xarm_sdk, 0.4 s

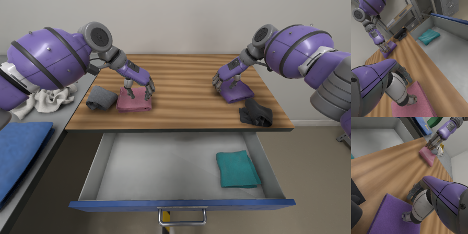R 680 -221 846, 25 -15 -96, -9 98 -18, 35, tips 15 22 124, 21 72 125, 4 72 125, -12 72 122. L 586 136 879, 8 15 -98, -8 99 14, 35, tips 14 -22 125, 21 -72 126, 4 -72 125, -12 -72 122. Base. Head 0 50. Camera 183 0 1235, 64 0 -77, 0 -100 0
right.set_servo_cartesian([680.1, -221.5, 845.5, -169.6, 13.6, -172.2])
right.set_gripper_position(313)
right.move_thumb(15.0, 21.8, 124.1)
right.move_index(21.0, 71.9, 125.1)
right.move_middle(3.6, 72.3, 124.9)
right.move_ring(-12.4, 72.1, 121.6)
left.set_servo_cartesian([586.3, 136.1, 878.9, 171.7, 5.5, -176.3])
left.set_gripper_position(312)
left.move_thumb(14.4, -21.6, 124.8)
left.move_index(20.6, -71.8, 125.6)
left.move_middle(3.8, -72.0, 125.1)
left.move_ring(-12.3, -72.4, 121.7)
base.move(0.0, 0.0, 0.0)
head.move(-0.1, 49.9)

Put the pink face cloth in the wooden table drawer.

right.set_servo_cartesian([680.5, -222.0, 823.5, -169.6, 13.6, -172.3])
right.set_gripper_position(314)
right.move_thumb(15.1, 21.3, 124.1)
left.set_servo_cartesian([621.0, 142.8, 870.8, 169.8, 5.6, -175.9])
left.move_thumb(14.5, -21.4, 124.8)
left.move_middle(3.9, -72.3, 125.1)
left.move_ring(-12.3, -71.9, 121.7)
base.move(-0.1, 0.0, 0.0)
head.move(-0.1, 49.8)
